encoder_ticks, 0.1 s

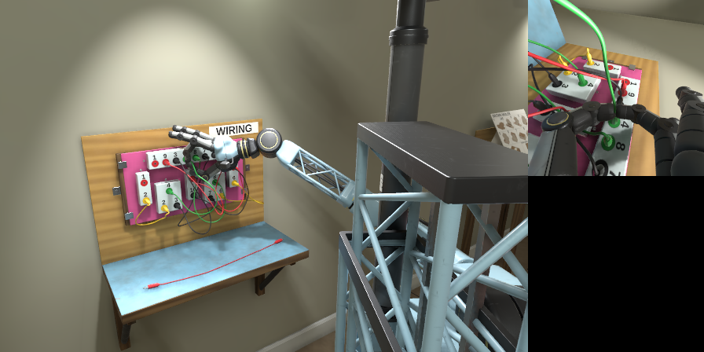R joints -83 101 122 82 -76 46 -35, -564 687 1057, -98 0 -21, -20 -14 97, 0, tips 0 -11 155, 30 105 171, 0 7 157, -30 106 171. Torso joints 334. Base. Camera -307 -419 1342, -1 96 -29, 100 0 -1
1099,3195,3432,2981,1184,2569,1646,0,0,-11,155,30,105,171,0,7,157,-30,106,171,334,0,0,2048

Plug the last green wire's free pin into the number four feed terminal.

1086,3192,3443,2953,1193,2580,1626,0,0,2,148,30,97,175,0,-15,144,-30,102,173,334,0,0,2048
